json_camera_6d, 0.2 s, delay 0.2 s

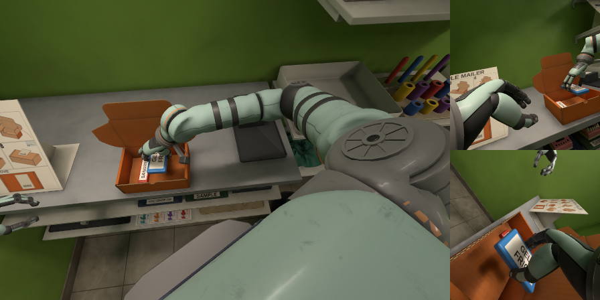R -206 22 636, -2 37 93, -99 9 -6, 52, tips 13 14 105, 17 79 105, 3 78 106. L -450 144 469, 57 5 82, 19 96 -19, 22, tips 13 -22 105, 18 -56 105, 4 -57 105. Base. Head -35 56. Camera 1525, 1 -55 -83
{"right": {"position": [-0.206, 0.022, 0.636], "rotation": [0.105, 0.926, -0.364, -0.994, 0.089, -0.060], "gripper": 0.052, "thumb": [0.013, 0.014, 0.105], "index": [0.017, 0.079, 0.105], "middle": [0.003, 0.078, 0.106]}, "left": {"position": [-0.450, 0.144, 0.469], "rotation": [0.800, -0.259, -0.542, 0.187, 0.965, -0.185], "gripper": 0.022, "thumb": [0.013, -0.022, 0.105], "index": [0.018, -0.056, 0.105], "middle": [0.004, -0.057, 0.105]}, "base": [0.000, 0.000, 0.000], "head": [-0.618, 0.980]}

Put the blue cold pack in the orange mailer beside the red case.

{"right": {"position": [-0.208, 0.025, 0.641], "rotation": [0.104, 0.926, -0.362, -0.994, 0.086, -0.066], "gripper": 0.037, "thumb": [0.014, 0.036, 0.100], "index": [0.017, 0.067, 0.106], "middle": [0.004, 0.068, 0.105]}, "left": {"position": [-0.449, 0.144, 0.469], "rotation": [0.800, -0.259, -0.541, 0.187, 0.965, -0.185], "gripper": 0.022, "thumb": [0.013, -0.022, 0.105], "index": [0.018, -0.056, 0.105], "middle": [0.004, -0.057, 0.105]}, "base": [0.000, 0.000, 0.000], "head": [-0.618, 0.980]}
